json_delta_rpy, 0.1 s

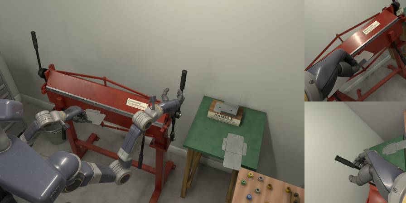R 635 -438 1088, 97 26 -1, 26 -96 -10, 40, tips 15 20 124, 21 74 125, 4 74 125, -12 75 121, -28 76 109. L 468 6 857, 35 -18 -92, -90 20 -38, 0, tips 18 -45 123, 20 -56 126, 4 -51 125, -12 -46 120, -28 -50 109. Base. Camera -290 -723 1945, 66 28 -69, 39 -92 0

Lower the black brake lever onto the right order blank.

{"right": {"position": {"x": 10.4, "y": -7.3, "z": 2.0}, "rotation": {"roll": -1.3, "pitch": 0.6, "yaw": -2.4}}}
